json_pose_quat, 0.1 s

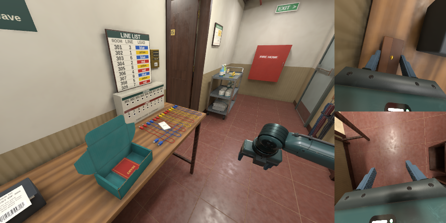R 481 -364 910, 32 -21 -92, -52 -86 1, 82. L 333 684 839, 31 -20 -93, -53 -85 1, 54. Base. Head 0 27. Camera 122 0 1335, 89 0 -45, 0 -100 0
{"right": {"position": [0.481, -0.364, 0.910], "rotation": [0.057, 0.945, -0.261, 0.187], "gripper": 0.082}, "left": {"position": [0.333, 0.684, 0.839], "rotation": [0.055, 0.944, -0.272, 0.179], "gripper": 0.054}, "base": [0.000, 0.000, 0.000], "head": [-0.002, 0.471]}

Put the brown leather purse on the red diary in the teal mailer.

{"right": {"position": [0.480, -0.365, 0.910], "rotation": [0.057, 0.945, -0.261, 0.188]}, "left": {"position": [0.302, 0.689, 0.870], "rotation": [0.054, 0.944, -0.272, 0.179], "gripper": 0.049}}
